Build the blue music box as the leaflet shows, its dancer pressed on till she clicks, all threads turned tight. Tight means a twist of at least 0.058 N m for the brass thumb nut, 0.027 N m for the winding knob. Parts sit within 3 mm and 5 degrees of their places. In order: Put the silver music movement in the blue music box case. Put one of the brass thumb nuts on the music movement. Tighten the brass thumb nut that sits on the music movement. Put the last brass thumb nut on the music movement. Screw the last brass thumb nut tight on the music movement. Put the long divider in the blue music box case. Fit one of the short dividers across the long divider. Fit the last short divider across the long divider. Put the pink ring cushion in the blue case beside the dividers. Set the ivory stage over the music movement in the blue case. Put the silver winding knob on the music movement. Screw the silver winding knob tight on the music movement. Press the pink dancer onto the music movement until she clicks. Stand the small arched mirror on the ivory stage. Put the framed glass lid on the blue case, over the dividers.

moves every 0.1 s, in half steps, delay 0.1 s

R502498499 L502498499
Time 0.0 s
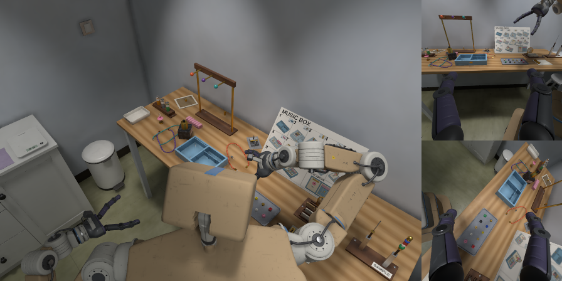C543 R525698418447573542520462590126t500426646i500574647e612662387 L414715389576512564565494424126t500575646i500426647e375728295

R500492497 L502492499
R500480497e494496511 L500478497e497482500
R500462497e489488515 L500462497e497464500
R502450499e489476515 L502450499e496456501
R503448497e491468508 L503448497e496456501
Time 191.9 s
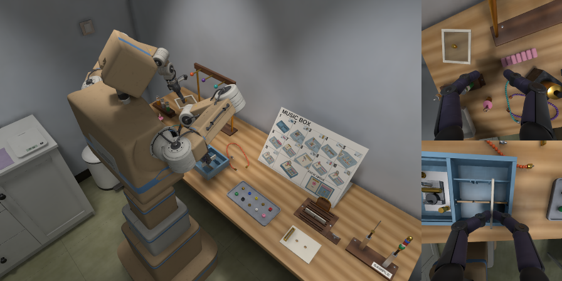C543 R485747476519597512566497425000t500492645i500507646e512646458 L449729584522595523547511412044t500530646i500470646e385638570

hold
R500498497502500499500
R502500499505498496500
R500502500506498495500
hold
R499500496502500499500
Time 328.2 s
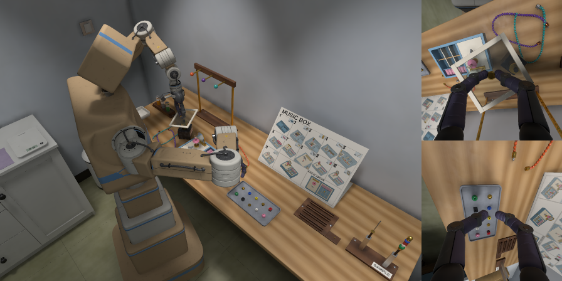C543 R524739441529595514569469565012t500485646i500514646e504653383 L455716525507599488445514583009t500512646i500487646e418629573

L529516399478436511500
L535522396478436514500
L541530394478438514500
L550542399480440514500
L559554412482442516500e542564435
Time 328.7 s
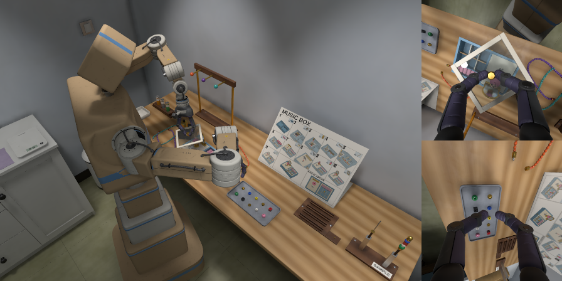C543 R524739441529595514569469565012t500485646i500514646e504653383 L465722496507596473407516534009t500512646i500487646e433641559

L570568437482446516500e531568441
L575576467483452514500e522574452
L564570501486464512500e508564472
L546554523491476505500e502544490
L532536528494484502500
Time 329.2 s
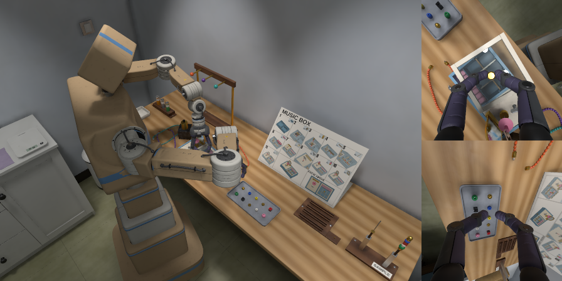C543 R524739441529595514569469565012t500485646i500514646e504653383 L483739481507592462401502489009t500512646i500487646e441658545

L518520524496490501500
L507508515498494501500
L502504509
hold
hold
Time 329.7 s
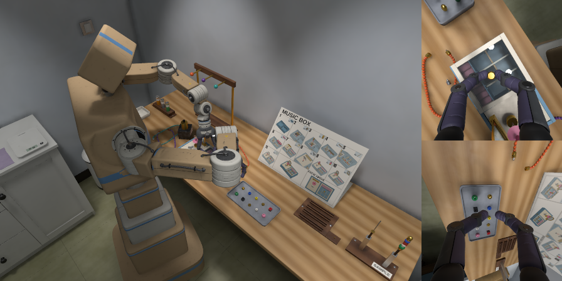C543 R524739441529595514569469565012t500485646i500514646e504653383 L488746486508591460402499480009t500512646i500487646e441663545

hold
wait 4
L495496504
hold
hold
hold
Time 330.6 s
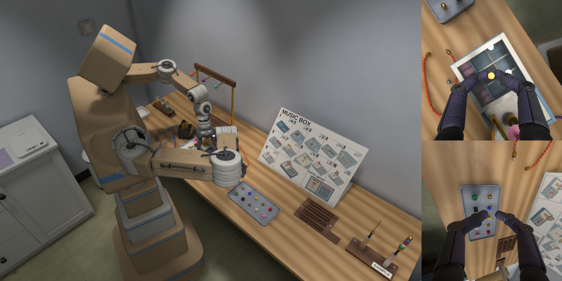C543 R524739441529595514569469565012t500485646i500514646e504653383 L488746486508591460402500480009t500512646i500487646e441663545

L496498501502500499500
L495498504
L497500505506498498500
L497500505507498496500
L495500504507498496500
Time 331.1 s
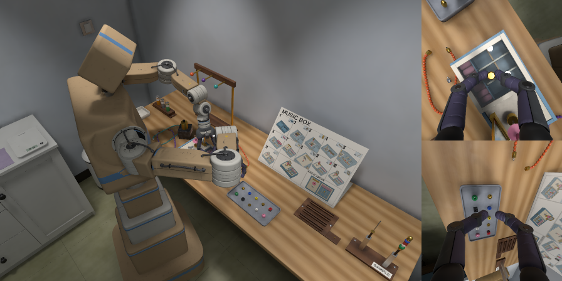C543 R524739441529595514569469565012t500485646i500514646e504653383 L488746487509592463402502479009t500512646i500487646e441662545

L495500504506498498500
L496500501504500499500
L496500501503500500500
L496504501
L496506501
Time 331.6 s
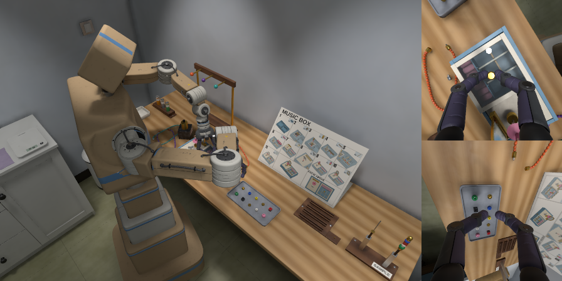C543 R524739441529595514569469565012t500485646i500514646e504653383 L488747487511594467402504478009t500512646i500487646e441662544

L497508500
L497506500
L496502498
L496500495
L496498495
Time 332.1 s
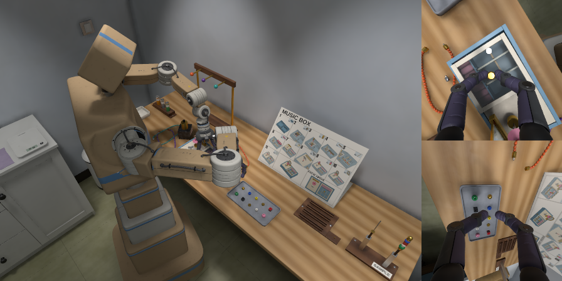C543 R524739441529595514569469565012t500485646i500514646e504653383 L488750487511594467402503478009t500512646i500487646e441664543

L496496495
L496498498497500500500
L497502503494500500500
L497506505492500499500
L497504505492500499500
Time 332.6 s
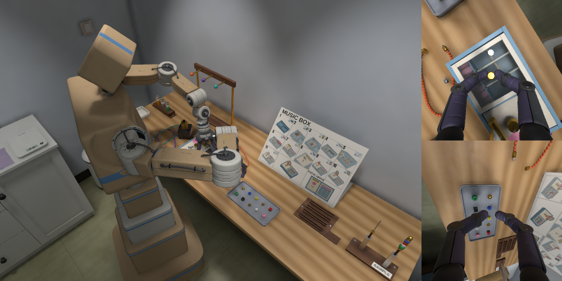C543 R524739441529595514569469565012t500485646i500514646e504653383 L488750486511593465402503478009t500512645i500487646e441665543

L495502504
hold
Lt500481490i500532482
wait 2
L497498500
hold
L499498498
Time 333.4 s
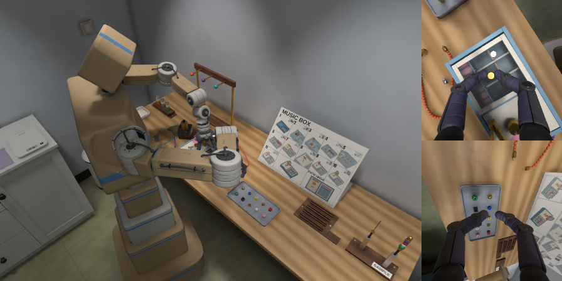C543 R524739441529595514569469565012t500485646i500514646e504653383 L488751487511592462402502478009t500512645i500487646e440666545

L499498496
hold
L500500497
L499502498
L497502497
hold
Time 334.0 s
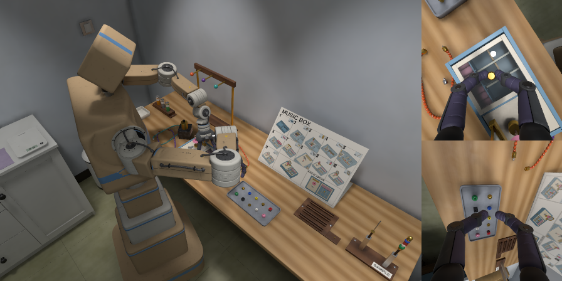C543 R524739441529595514569469565012t500485646i500514646e504653383 L488751486511592462402502478008t500512645i500487646e440666545

hold
hold
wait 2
L497498500
L496492501499500498500
L497490500
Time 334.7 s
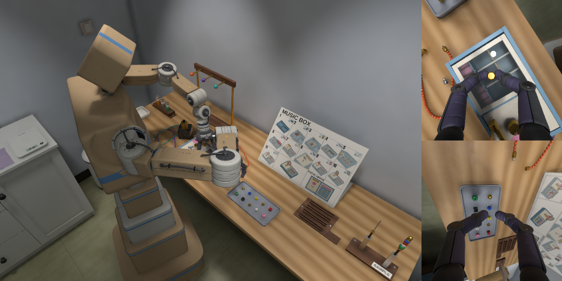C543 R524739441529595514569469565012t500485646i500514646e504653383 L488751486511592462402502478009t500512645i500487646e440666545

hold
L499494498
L499496498
L499498498
hold
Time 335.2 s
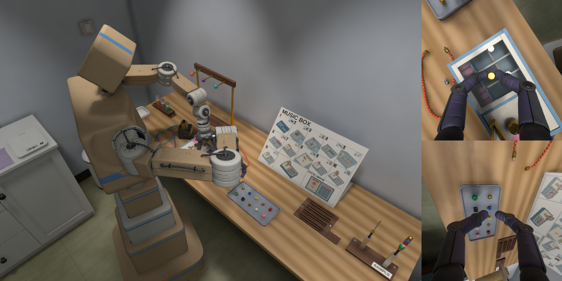C543 R524739441529595514569469565012t500485646i500514646e504653383 L489750486511592462402503478009t500513645i500487646e440666545

L499500498499500498500
L497502500497498497500
L497502500496498495500
L497500500496500495500
L496500501496500495500
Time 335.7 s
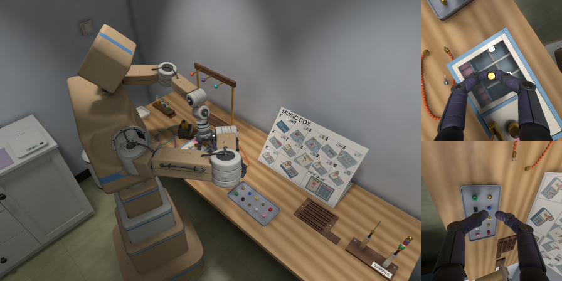C543 R524739441529595514569469565012t500485646i500514646e504653383 L489751486513591460403504477009t500513645i500487646e440667546

L496502501
L496500501497500497500
hold
hold
hold
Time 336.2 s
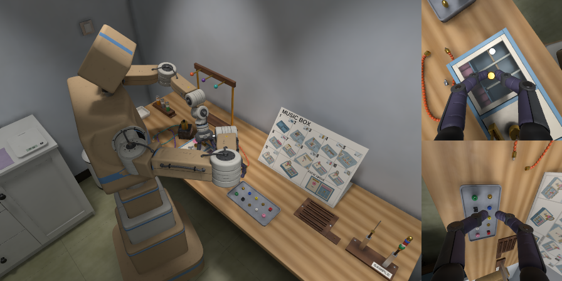C543 R524739441529595514569469565012t500485646i500514646e504653383 L488752486515590458403506477009t500512645i500487646e439668549

hold
Lt500490496i500517492
L498498501500500500500t500501500i500501500
Lt500502500i500498500
Lt500504500i500496500
Lt500505500i500495500
L496498501t500505500i500495500
Li500497500
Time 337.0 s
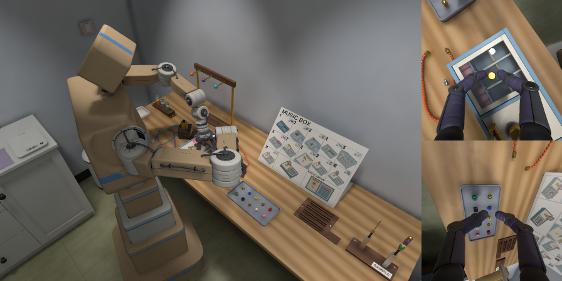C543 R524739441529595514569469565012t500485646i500514646e504653383 L489752486515590458403506477020t500519646i500482646e439668549

hold
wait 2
L497490500
L497478500
L497462503
L494448505e502464509
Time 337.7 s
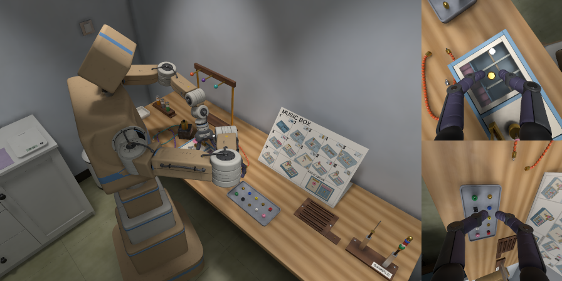C543 R524739441529595514569469565012t500485646i500514646e504653383 L488750486515590458403506477024t500521646i500480646e439667549

L488430513
L480410525
L473408533
L472418535
L477438528
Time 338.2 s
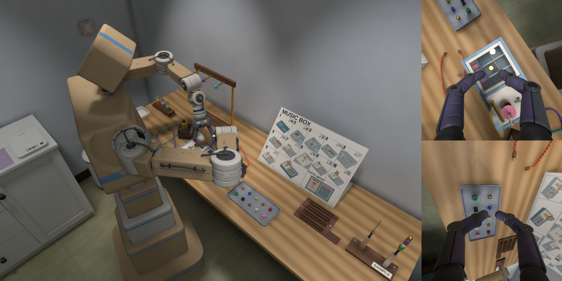C543 R524739441529595514569469565012t500485646i500514646e504653383 L485731491515590458403506477024t500521646i500480646e436655557

L484462519
L489482509
L494488505e497486503
hold
hold
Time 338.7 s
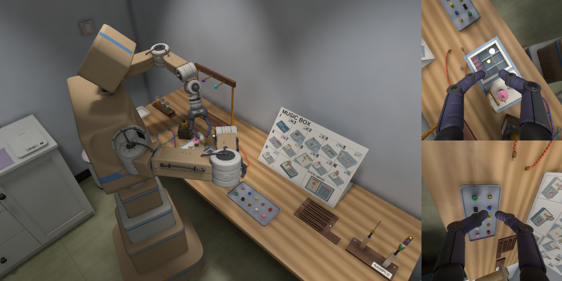C543 R524739441529595514569469565012t500485646i500514646e504653383 L482722495515590458403506477024t500521646i500480646e433649563

hold
hold
hold
hold
hold
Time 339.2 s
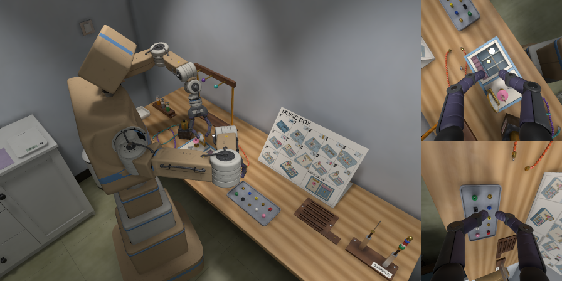C543 R524739441529595514569469565012t500485646i500514646e504653383 L482722495515590458403506477024t500521646i500480646e433649563

hold
hold
hold
hold
hold
